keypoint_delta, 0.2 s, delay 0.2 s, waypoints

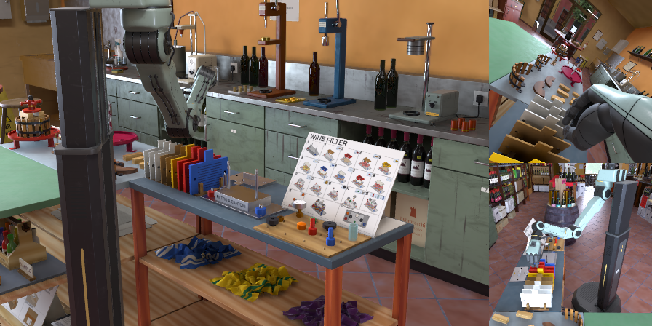R -254 524 2492, -7 99 9, -55 -12 83, 0, tips 21 49 146, 30 66 148, 8 67 148, -13 49 77. Base. Camera 763, 0 27 96, 100 1 0

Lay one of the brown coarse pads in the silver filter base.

R481515510507501493486498509t499491503i501506502m500505502r500499503 B500500501
